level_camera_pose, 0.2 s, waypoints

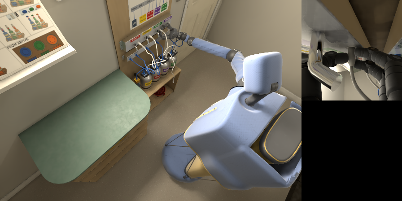R 138 923 1262, -94 -32 -12, -26 90 -35, 9, tips 0 -18 157, 15 14 160, -15 14 160. Base. Camera 1950, 4 88 48, 100 -5 0
R535731566406468488474590465009t500500500i500500500m500500500 B500500500

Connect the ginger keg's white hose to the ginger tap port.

R534731566406468487474590465015t500497500i500505500m500503500
